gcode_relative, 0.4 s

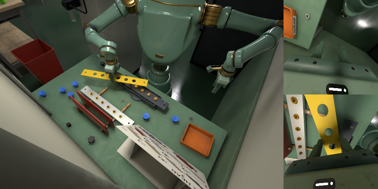R 414 -232 982, 0 0 -100, -99 -11 0, 55. L 342 374 1030, 0 0 -100, -100 8 0, 42. Base. Camera 955 120 1657, -56 -17 -81, -31 95 2

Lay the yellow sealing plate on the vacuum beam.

T1 G91 G1 X14.6 Y74.8 Z2.4 A-0.3 B-0.1 C-12.8 S45.5
